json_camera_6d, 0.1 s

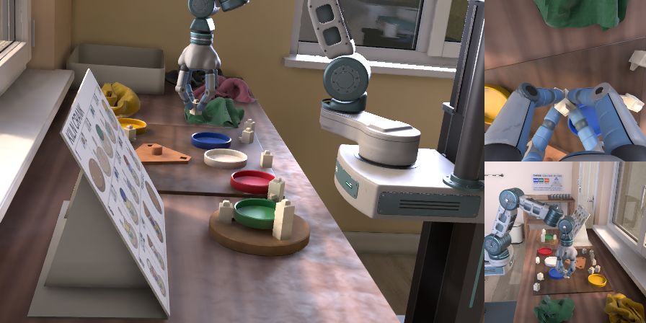R -123 -156 1802, -10 95 30, 64 29 -71, 18, tips 0 -18 157, 19 0 157, 0 19 157, -19 0 157. Camera 509, 9 -95 -31
{"arm": {"position": [-0.123, -0.156, 1.802], "rotation": [0.760, -0.126, 0.637, 0.642, 0.295, -0.708], "gripper": 0.018, "thumb": [0.000, -0.018, 0.157], "index": [0.019, 0.000, 0.157], "middle": [0.000, 0.019, 0.157], "ring": [-0.019, 0.000, 0.157]}}

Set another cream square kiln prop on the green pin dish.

{"arm": {"position": [-0.113, -0.155, 1.752], "rotation": [0.836, -0.094, 0.541, 0.541, 0.304, -0.784], "gripper": 0.003, "thumb": [0.000, -0.008, 0.153], "index": [0.004, 0.000, 0.150], "middle": [0.000, 0.004, 0.150], "ring": [-0.005, 0.000, 0.150]}}
